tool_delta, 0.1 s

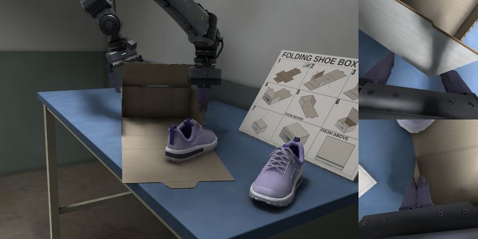R 84 243 1059, 0 100 0, -99 0 -16, 5. L -156 205 1196, 32 95 6, -84 31 -45, 94. Base. Camera 328, 1 26 97, 100 -5 0

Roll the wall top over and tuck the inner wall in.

R500500503500501500495 L523503499502501516500 B500500500
